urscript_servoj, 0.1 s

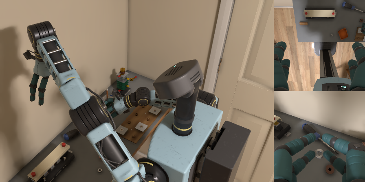R joints -1 50 -13 123 41 -41 99, 530 -207 138, 77 40 -50, 45 -89 -1, 10, tips 19 -14 130, 19 12 129, -19 15 130, -19 -16 130. L joints 144 2 -138 39 -26 111 -65, 505 119 514, 0 0 -100, 0 -100 0, 112, tips 19 66 131, 19 -66 131, -19 -66 131, -19 66 131. Torso joints 706. Base. Camera -214 786 1302, 38 -67 -64, -86 -51 3
servoj([-0.0231, 0.8690, -0.2292, 2.1453, 0.7148, -0.7171, 1.7339]) # right
rq_move(233) # right
set_thumb([0.019, -0.014, 0.130]) # right
set_index([0.019, 0.012, 0.129]) # right
set_middle([-0.019, 0.015, 0.130]) # right
set_ring([-0.019, -0.016, 0.130]) # right
servoj([2.5129, 0.0317, -2.4127, 0.6888, -0.4554, 1.9338, -1.1302]) # left
rq_move(0) # left
set_thumb([0.019, 0.066, 0.131]) # left
set_index([0.019, -0.066, 0.131]) # left
set_middle([-0.019, -0.066, 0.131]) # left
set_ring([-0.019, 0.066, 0.131]) # left
set_torso([0.706])
set_base([0.000, 0.000, 0.0000])

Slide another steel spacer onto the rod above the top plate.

servoj([-0.0476, 0.8773, -0.0663, 2.1327, 0.6282, -0.8110, 1.8840]) # right
set_index([0.019, 0.013, 0.129]) # right
set_middle([-0.019, 0.011, 0.129]) # right
set_ring([-0.019, -0.012, 0.129]) # right
servoj([2.5121, 0.0306, -2.4129, 0.6864, -0.4559, 1.9346, -1.1309]) # left
set_base([0.000, 0.000, 0.0002])
